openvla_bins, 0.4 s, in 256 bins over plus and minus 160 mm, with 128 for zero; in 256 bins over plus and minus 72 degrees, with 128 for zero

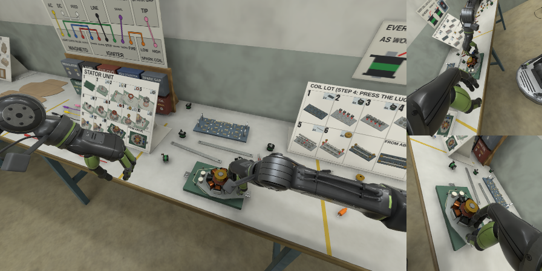R 109 166 597, 0 75 66, -34 -62 70, 20, tips 17 26 123, 23 59 124, 6 61 123, -10 42 57, -22 41 52. L -218 100 457, -1 76 65, -96 17 -21, 24, tips 15 -27 124, 24 -66 125, 6 -66 126, -10 -41 66, -21 -39 60. Base. Head 6 41. Camera 1382, 0 -75 -66

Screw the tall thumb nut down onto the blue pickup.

128 128 128 129 81 86 104 127 127 129 128 132 128 128 134 128 128 127 132 128 127 134 129 128 128 128 128 128 63 128 128 128 128 128 128 128 128 128 128 128 128 128 128 128 128 128 128 128 128
